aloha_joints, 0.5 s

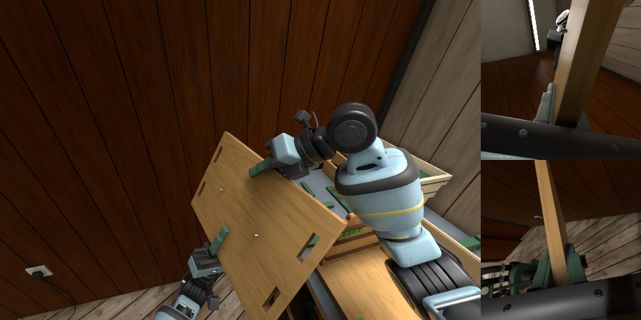R joints 71 15 -28 109 65 -97 42, 493 -26 335, 29 67 -68, 45 -72 -52, 16. L joints 20 -2 -18 79 -21 71 -48, 439 43 190, 28 -44 86, 46 -72 -52, 16. Torso joints 491. Base. Head 2 32. Camera 139 3 596, 84 3 -54, 3 -100 0
[0.354, -0.043, -0.313, 1.374, -0.361, 1.233, -0.837, 0.15, 1.237, 0.253, -0.494, 1.897, 1.142, -1.685, 0.727, 0.15, 0.491, 0.000, 0.000, 0.000, 0.034, 0.567]

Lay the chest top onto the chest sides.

[0.351, -0.041, -0.314, 1.377, -0.364, 1.227, -0.837, 0.00, 1.236, 0.254, -0.494, 1.899, 1.144, -1.686, 0.729, 0.39, 0.491, 0.000, 0.000, 0.000, 0.034, 0.567]
